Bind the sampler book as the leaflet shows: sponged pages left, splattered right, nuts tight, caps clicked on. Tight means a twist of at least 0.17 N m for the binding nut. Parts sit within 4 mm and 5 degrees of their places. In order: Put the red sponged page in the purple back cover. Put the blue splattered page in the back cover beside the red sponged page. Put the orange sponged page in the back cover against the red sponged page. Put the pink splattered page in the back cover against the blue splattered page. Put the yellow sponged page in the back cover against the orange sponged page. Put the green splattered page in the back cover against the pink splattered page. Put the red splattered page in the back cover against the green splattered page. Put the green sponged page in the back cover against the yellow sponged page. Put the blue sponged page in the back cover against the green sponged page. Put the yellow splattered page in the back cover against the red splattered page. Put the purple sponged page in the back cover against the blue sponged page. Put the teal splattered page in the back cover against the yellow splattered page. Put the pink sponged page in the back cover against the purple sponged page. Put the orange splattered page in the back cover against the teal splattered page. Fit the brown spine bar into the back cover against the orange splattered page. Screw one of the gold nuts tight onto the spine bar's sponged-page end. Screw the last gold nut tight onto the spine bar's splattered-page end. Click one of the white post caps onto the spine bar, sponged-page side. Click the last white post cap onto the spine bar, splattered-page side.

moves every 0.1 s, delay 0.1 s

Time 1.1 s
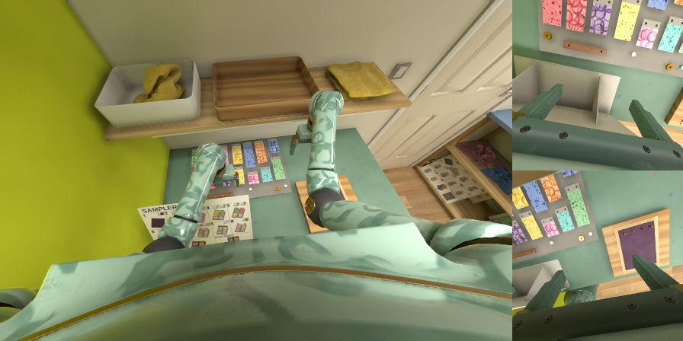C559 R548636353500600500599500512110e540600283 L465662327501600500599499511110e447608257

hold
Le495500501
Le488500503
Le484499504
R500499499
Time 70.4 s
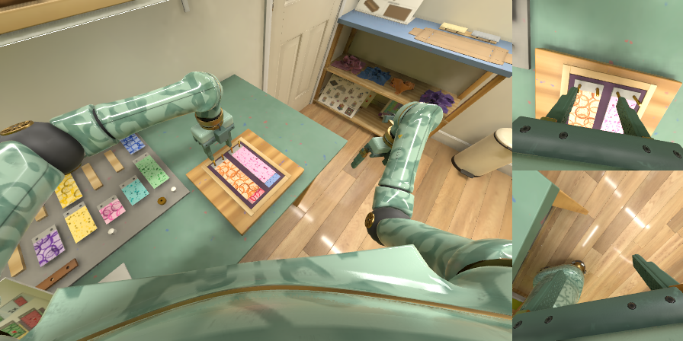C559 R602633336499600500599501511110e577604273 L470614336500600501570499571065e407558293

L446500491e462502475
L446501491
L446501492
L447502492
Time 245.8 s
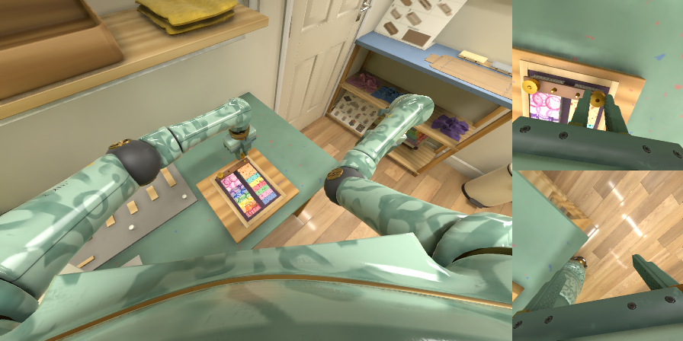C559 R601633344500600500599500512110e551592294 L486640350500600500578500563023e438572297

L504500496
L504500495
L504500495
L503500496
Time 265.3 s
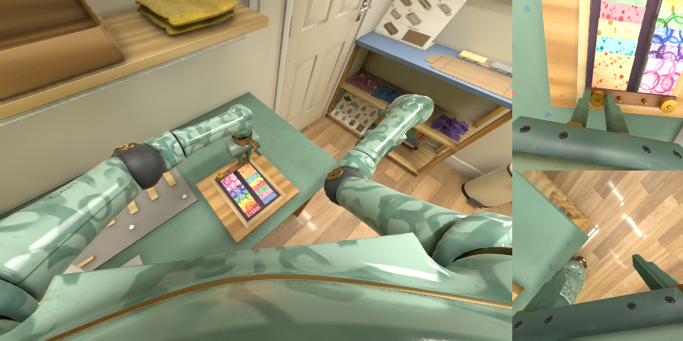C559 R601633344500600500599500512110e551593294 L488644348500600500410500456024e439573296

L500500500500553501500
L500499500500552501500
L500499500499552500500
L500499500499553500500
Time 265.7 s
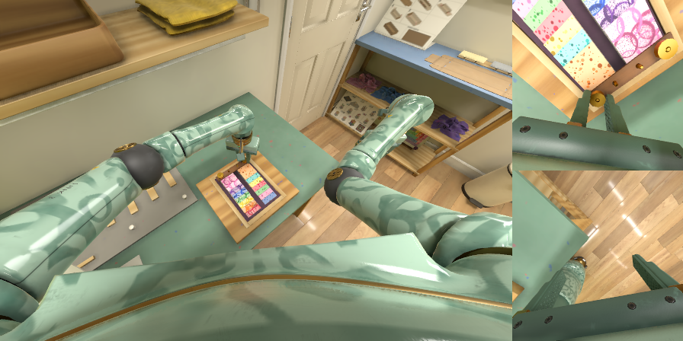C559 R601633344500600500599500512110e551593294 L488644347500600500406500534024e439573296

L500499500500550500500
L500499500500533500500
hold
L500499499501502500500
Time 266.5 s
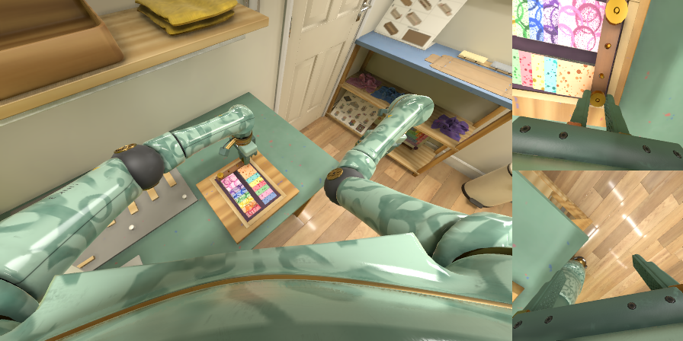C559 R601633344500600500599500512110e551592294 L488644347500600500441500581024e439574295

L500499499500500500507
L499500500500497500500
L500500500500479500500
L500500499500459500500e500497502
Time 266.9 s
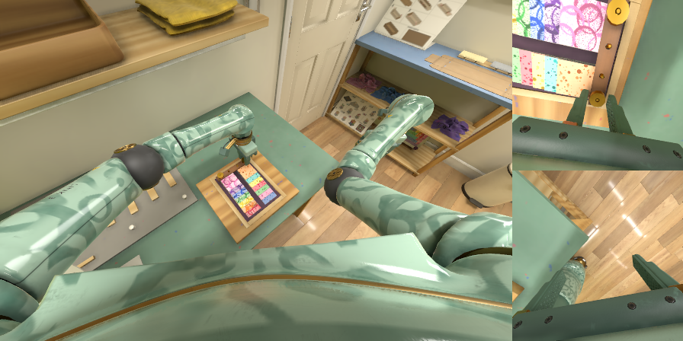C559 R601633344500600500599500512110e551593294 L488644348500600500437500577031e439574296

L500500499500450500500
L499499500500448500500
L500499500500447500500
L500499500501447500500
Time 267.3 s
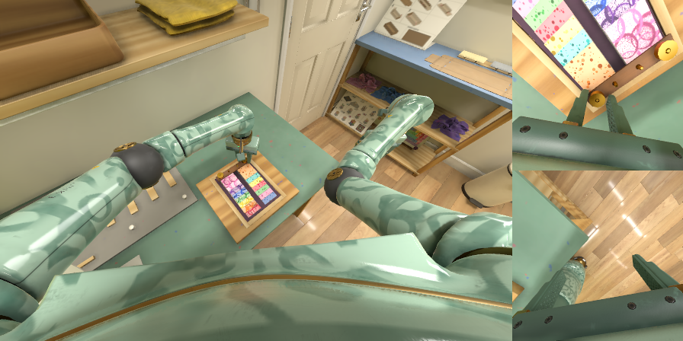C559 R601633344500600500599500512110e551593294 L488644347500600499401500513031e439573296

L500499500501447500500
L500500499500447500500
L500500499500447500500
L500500500500447500500e499498501
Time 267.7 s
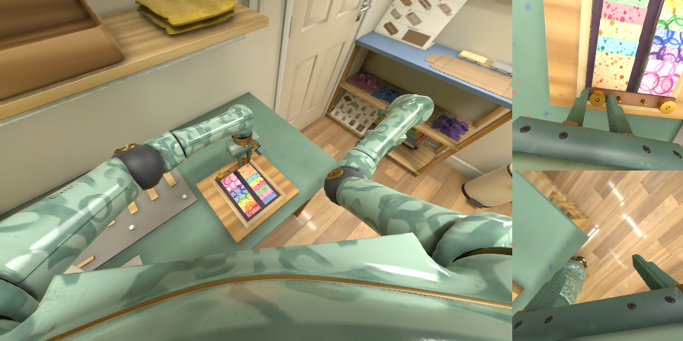C559 R601633344500600500599500512110e551593294 L488644347500600500422500437031e439574296

L500500500500447500500
L500499500500448500500
L500499499501447500500
L500499499501447500500
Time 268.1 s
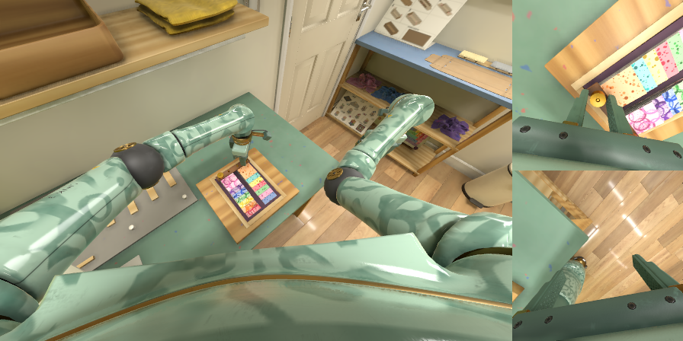C559 R601633344500600500599500512110e551592294 L488644348500600500491500400031e439573296

L500499499500447500500
L500500499500448500500
L500500500500447500500e501498500
L500500500500447500500
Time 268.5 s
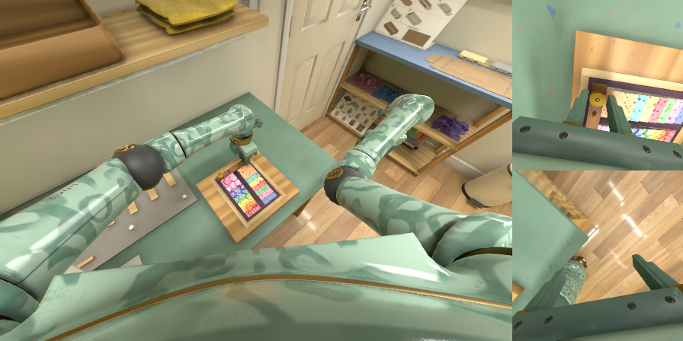C559 R601633344500600500599500512110e551592294 L488644347500600500557500418031e439574295

L500499499500448500500
L500499499501447500500
L500499500501447500500
L500500500501447499500e499498501
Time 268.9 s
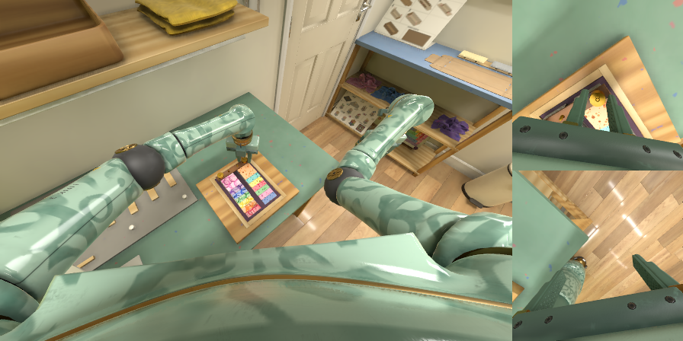C559 R601633344500600500599500512110e551592294 L488644347499600500600501496031e440574295

L500500499501448499500
L499499499500448500500
L500499500500447500500
L500500500500449500500
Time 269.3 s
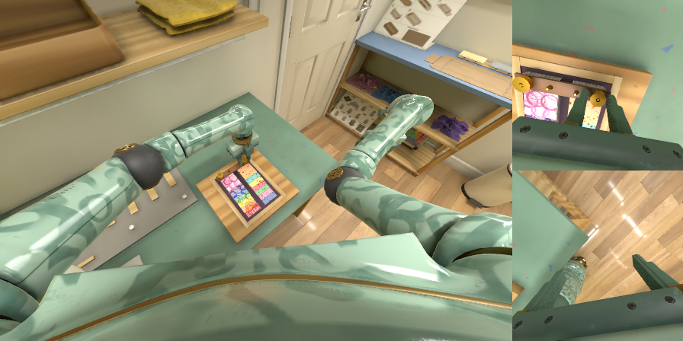C559 R601633344500600500599500512110e551593294 L488644348500600500573500568031e439574296

L500500499500467500500
hold
hold
L500500500501500500500
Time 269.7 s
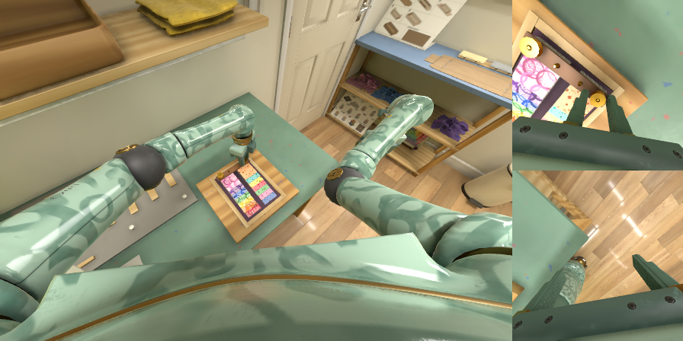C559 R601633344500600500599500512110e551593294 L488644348500600499541501591031e440574295

hold
hold
L500499499500500500469
hold
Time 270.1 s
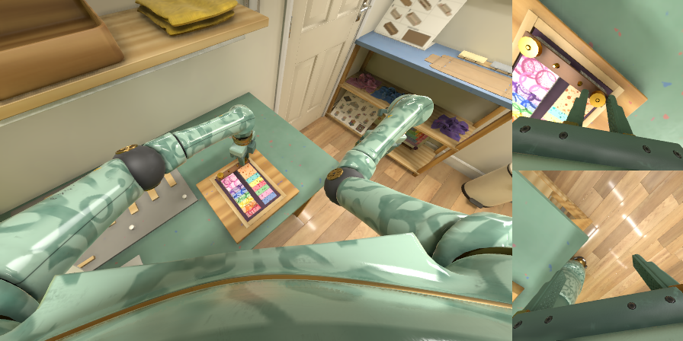C559 R601633344500600500599500512110e551593294 L488645348500600500540500591029e440574295

L500500499
hold
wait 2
L500500500500503500500
L500500500500520500500
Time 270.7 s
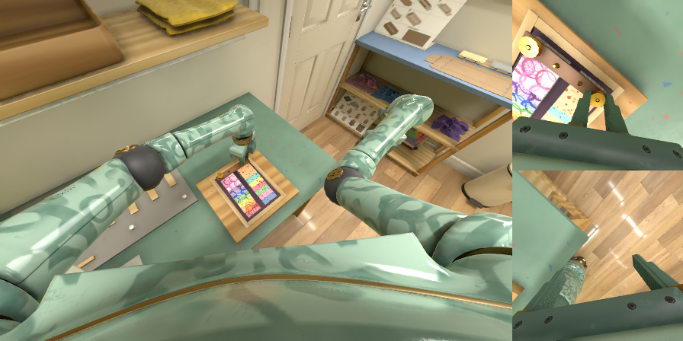C559 R601633344500600500599500512110e551593294 L488645347500600500541500591022e440574295

L500500500499541500500
L500500500499551500500
L500500499499553500500
L500500499499553500500e499497502
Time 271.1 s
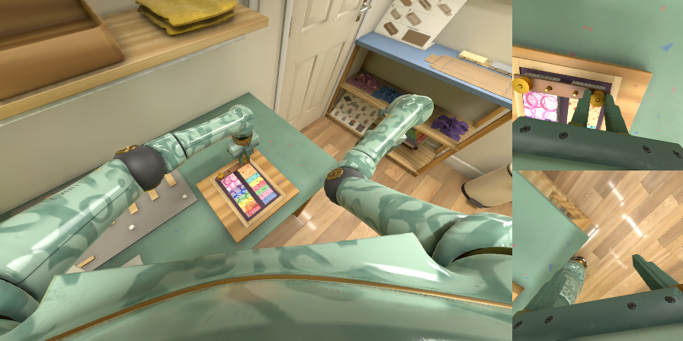C559 R601633344500600500599500512110e551593294 L488645348500600500586500551023e440574295

L500500499499553500500
L500500499499553501500
L500500500500552501500
L500500500500552500500
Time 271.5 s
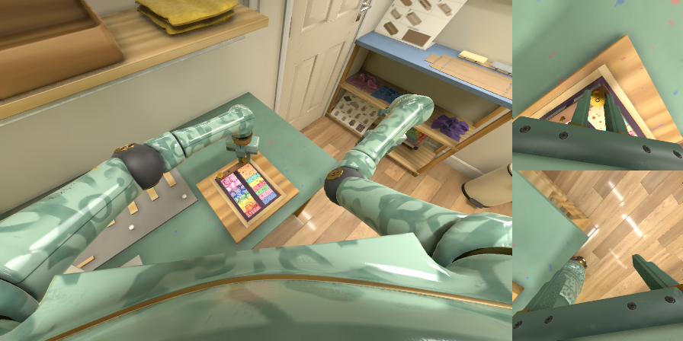C559 R601633344500600500599500512110e551593294 L488644348500600500596500473023e439574296

L499500500500553501500
L499500500500553501500
L499500500500553501500
L499500500500553501500
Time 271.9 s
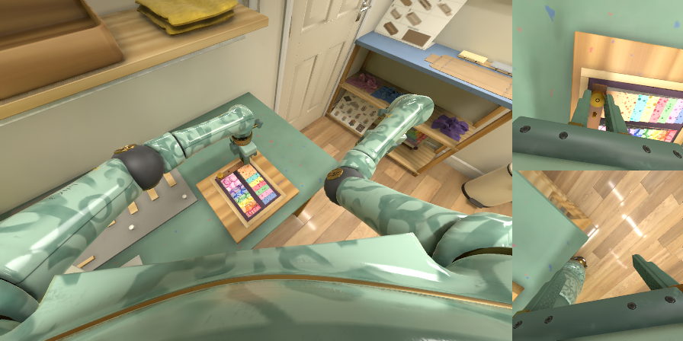C559 R601633344500600500599500512110e551592294 L488644348501600500548500412022e439574295

L499500500500553501500
L499500500500553501500e500497502
L500500500500553501500
L500500500500553501500
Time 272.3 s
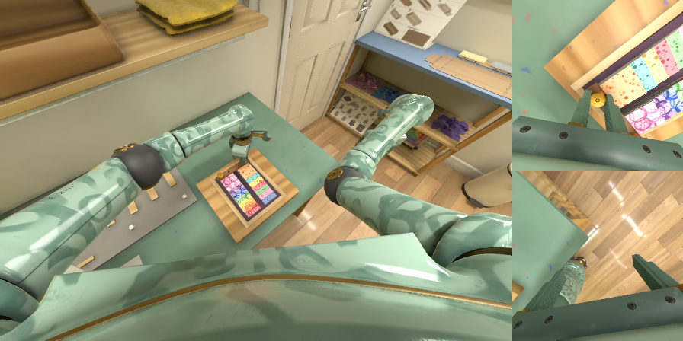C559 R601633344500600500599500512110e551593294 L488644348501600500469500405023e439574296

L500499500500552501500
L499499500499553500500
L499499500499553500500
L500499499500553501500
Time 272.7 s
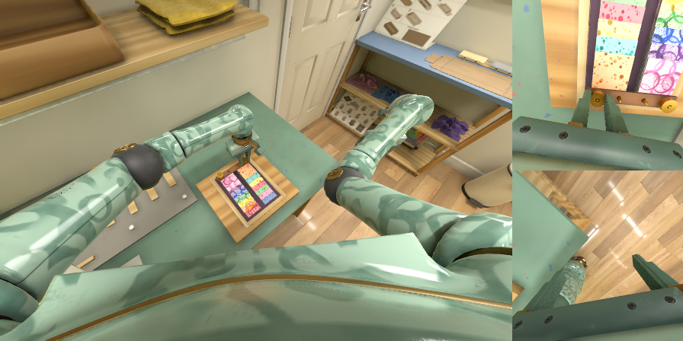C559 R601633344500600500599500512110e551592294 L488644348501600500410500456023e439574296

L500499499500553501500
L500499499500553500500
L500499499500552500500e500497502
L500499499499553501500
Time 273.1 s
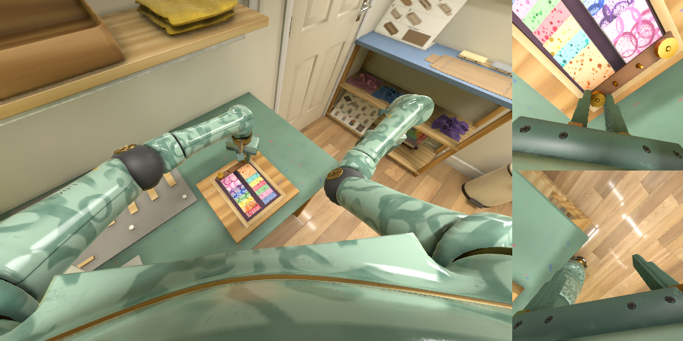C559 R601633344500600500599500512110e551593294 L488645347500600500406500535023e439574295

L500499499499550501500
L500499499500533500500
L500499499500512500500
hold
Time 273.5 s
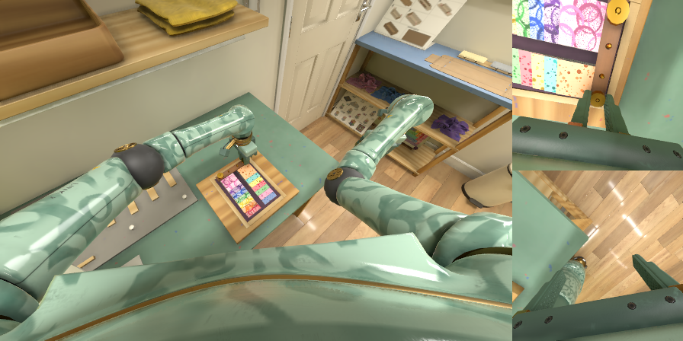C559 R601634344500600500599500512110e551593293 L488645347500600500441500581023e439573296

hold
L500499500500500500510
L500499500500500500508
hold
hold
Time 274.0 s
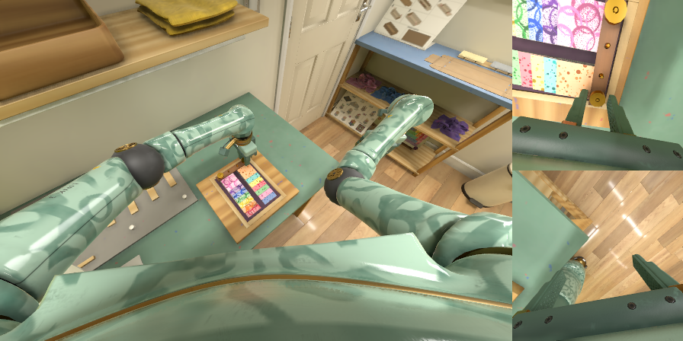C559 R601633344500600500599500512110e551593294 L488645348500600500442500581031e439573296

L500500499500490500500
L500500499500469500500
L500499500501452500500
L500499500501447500500
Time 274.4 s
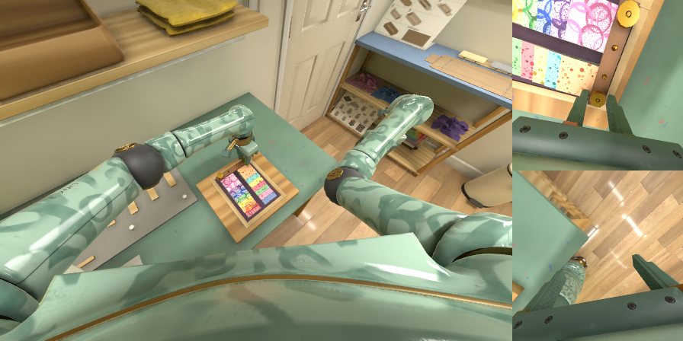C559 R601633344500600500599500512110e551593294 L488645347500600500426500567030e440573296

L500500499500447500500e499499501
L500500499500448500500
L500499500501448500500
L500499500501447500500
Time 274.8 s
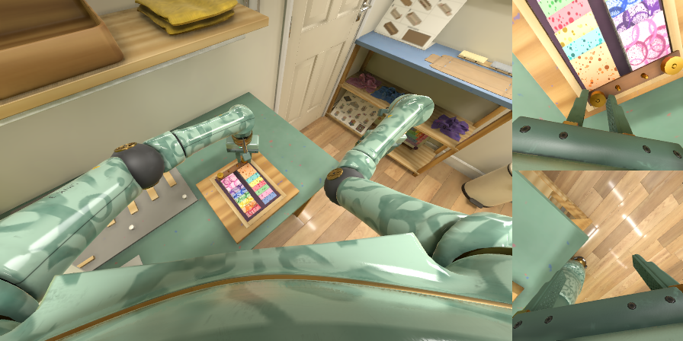C559 R601633344500600500599500512110e551593294 L488644347500600500400500503030e439573296

L500500499500447500500
L500500499500448500500
L500500500500448500500e500498500
L500500500501447500500
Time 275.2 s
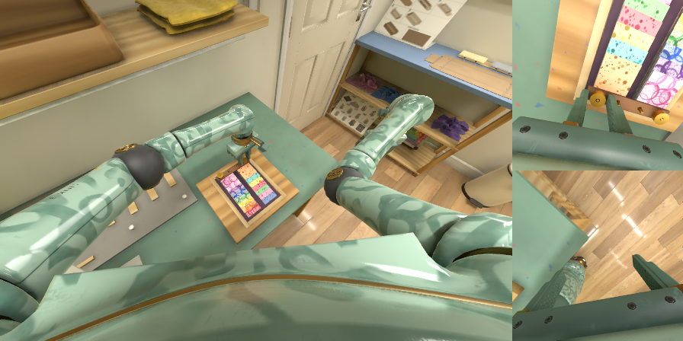C559 R601633344500600500599500512110e551592294 L488644347500600500436500423030e439574296

L500499499501447500500
L500499499500448499500
L499499500500447499500
L499500500500447500500
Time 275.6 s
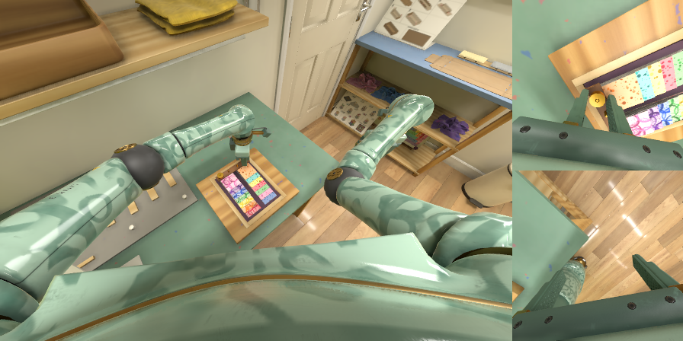C559 R601633344500600500599500512110e551592294 L488644348500600500511500401030e439574296

L500500499500447500500e500497501
L501500499500448500500
L500499500500448500500
L500499500501447500500
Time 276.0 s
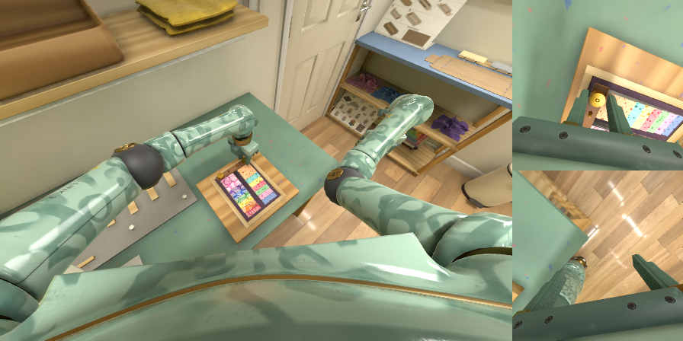C559 R601633344500600500599500512110e551593294 L488645348500600500579500439030e439573296

L500499499501447500500
L500500499500448500500
L500500499500448500500
L500500499501447500500e498499501
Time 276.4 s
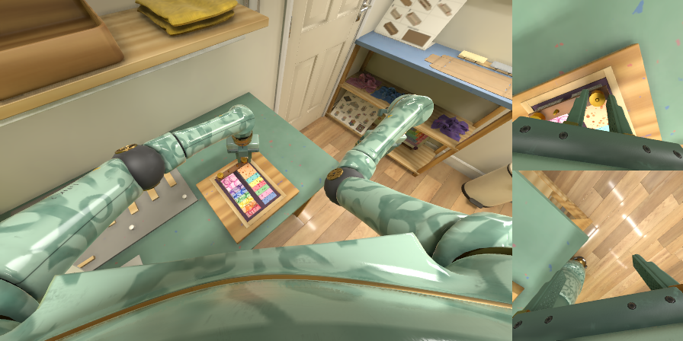C559 R601633344500600500599500512110e551593294 L488644348500600500600500505030e440574295

L500499500501447499500
L500499500500448499500
L500499500500457500500
L500500499500478500500
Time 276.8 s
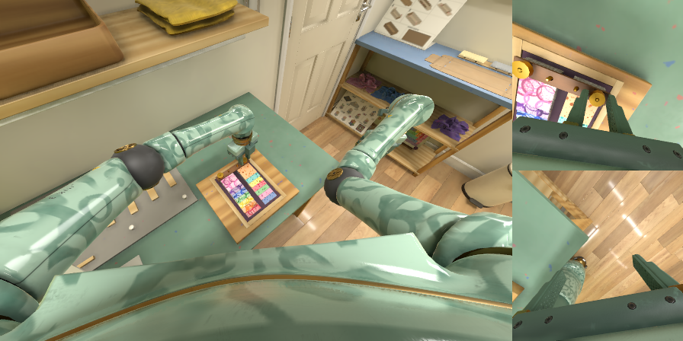C559 R601633344500600500599500512110e551592294 L488644348500600500558500582030e439574296

hold
hold
L500499500500501500470
L500500500
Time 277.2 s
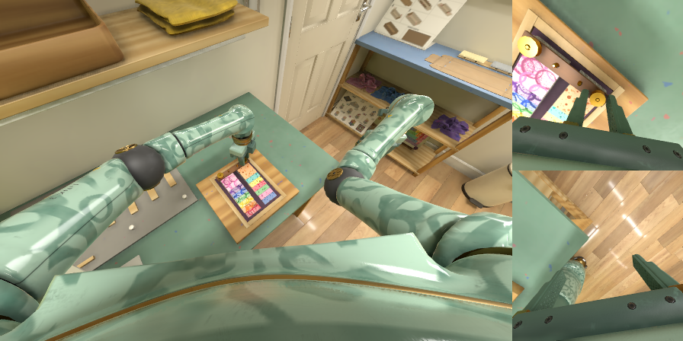C559 R601633344500600500599500512110e551592294 L488644347500600500541500591030e440574295

hold
hold
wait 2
L500500500500502500500
L500500500500520500500
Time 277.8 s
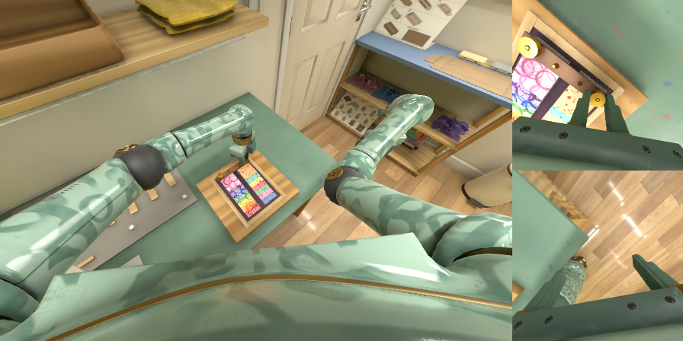C559 R601633344500600500599500512110e551593294 L488644348500600500541500591024e440574296

L500500500500542500500
L500500500500552500500
L500500500500553500500
L500500500500554500500
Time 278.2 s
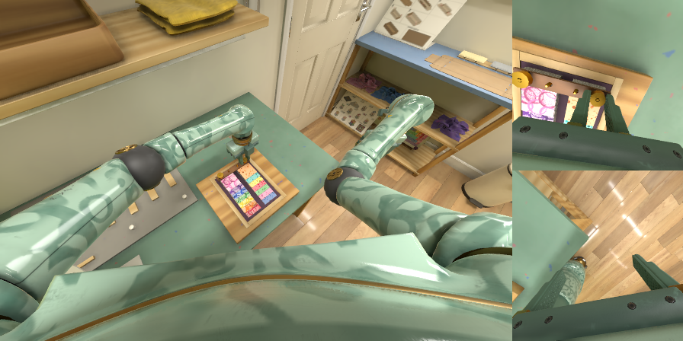C559 R601633344500600500599500512110e551593294 L488644348500600500581500558024e440574295

L500500500500555500500e500497502
L500500500500554500500
L500500500500554501500
L500500500500554501500
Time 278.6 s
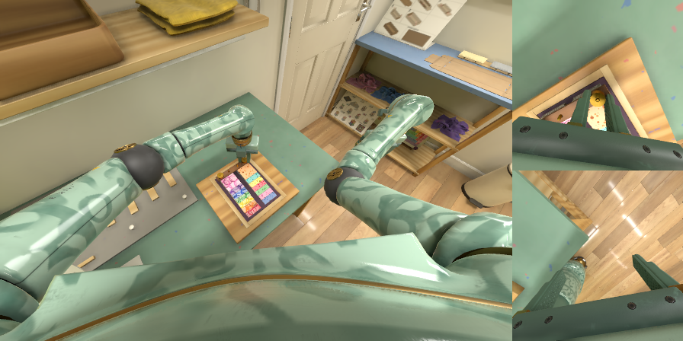C559 R601633344500600500599500512110e551593294 L488645348500600500598500480024e439574296

L500500500500554501500
L500500500500554500500
L500500500499554500500
L500500500499554501500
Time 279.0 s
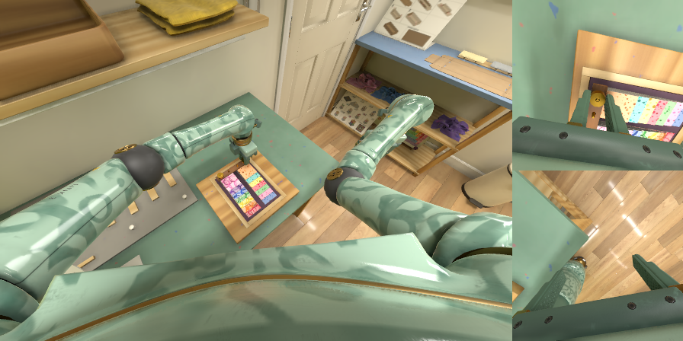C559 R601633344500600500599500512110e551593294 L488645348500600500560500420024e439574295

L500500500500554501500
L500500499500554500500e498498502
L500500499500554500500
L500500499500554500500
